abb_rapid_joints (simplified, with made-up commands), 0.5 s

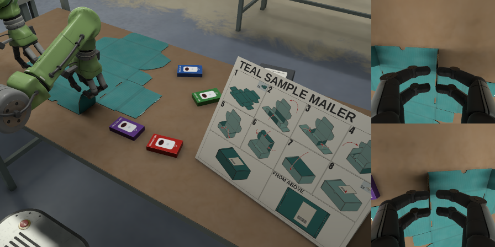R joints -5 -35 74 70 144 135 51, 418 -107 847, 1 24 -97, 2 97 24, 10, tips 18 -13 126, 18 13 128, -18 13 128, -18 -13 126. L joints -2 -36 78 64 64 -134 -36, 422 127 848, 0 -24 -97, 2 97 -24, 9, tips 18 13 127, 18 -13 129, -18 -12 129, -18 13 127. Torso joints 690. Base. Camera -156 -833 1494, 63 39 -67, 53 -85 0
T_ROB_R: MoveAbsJ [-5.4,-35.2,73.7,70.0,144.0,134.6,50.7], v10, fine, tool0;
T_ROB_R: g_MoveTo 9.7;
T_ROB_R: Set_thumb [18.5,-13.0,126.3];
T_ROB_R: Set_index [18.4,12.7,128.3];
T_ROB_R: Set_middle [-18.4,12.7,128.3];
T_ROB_R: Set_ring [-18.4,-12.8,126.5];
T_ROB_L: MoveAbsJ [-1.8,-36.2,78.4,64.4,64.0,-134.1,-35.7], v10, fine, tool0;
T_ROB_L: g_MoveTo 9.2;
T_ROB_L: Set_thumb [18.4,12.7,126.7];
T_ROB_L: Set_index [18.4,-12.5,128.6];
T_ROB_L: Set_middle [-18.4,-12.3,128.6];
T_ROB_L: Set_ring [-18.4,13.0,126.8];
Set_torso [689.7];
Set_base [0.0,0.0,0.0];

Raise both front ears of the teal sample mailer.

T_ROB_R: MoveAbsJ [-11.0,-32.4,69.5,70.7,146.1,131.5,58.1], v80, fine, tool0;
T_ROB_R: g_MoveTo 16.8;
T_ROB_R: Set_thumb [18.4,-16.8,130.3];
T_ROB_R: Set_index [18.4,15.2,130.2];
T_ROB_R: Set_middle [-18.4,15.2,130.2];
T_ROB_R: Set_ring [-18.4,-16.5,130.3];
T_ROB_L: MoveAbsJ [-7.4,-35.2,76.5,63.9,61.4,-130.1,-33.3], v80, fine, tool0;
T_ROB_L: g_MoveTo 17.9;
T_ROB_L: Set_thumb [18.4,16.9,130.1];
T_ROB_L: Set_index [18.4,-16.3,129.9];
T_ROB_L: Set_middle [-18.4,-15.8,129.7];
T_ROB_L: Set_ring [-18.4,17.0,130.4];
Set_base [0.0,-0.1,0.0];
